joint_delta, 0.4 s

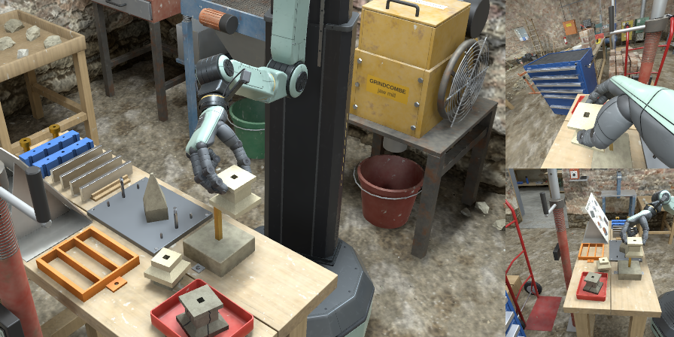R joints 14 -2 123 29 -73 29, 590 28 228, 29 65 -71, 91 -41 -1, 55, tips 19 18 148, 31 96 150, 8 88 150, -14 52 67. Torso joints 729. Camera 1648 457 1023, -78 -28 -56, -34 94 0

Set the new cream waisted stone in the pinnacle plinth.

R592513468591459395485t505540490i498479496m500481494r500500500
